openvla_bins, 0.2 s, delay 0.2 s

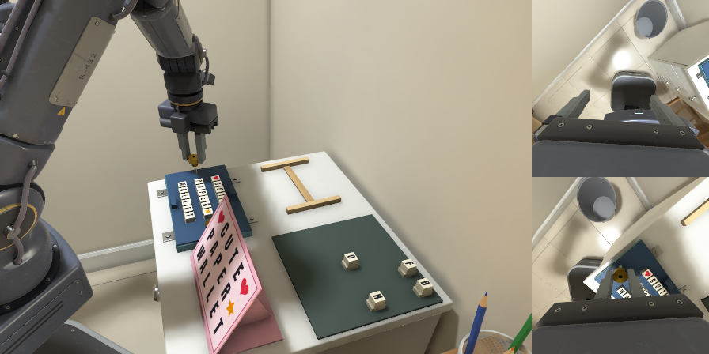R -158 -47 831, 0 81 58, 95 18 -25, 26. L -531 -238 803, 0 82 58, 89 26 -37, 110. Base. Camera 1226, -1 -82 -58

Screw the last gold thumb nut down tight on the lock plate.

128 128 129 128 128 128 47 128 128 128 128 128 128 255 128 128 128
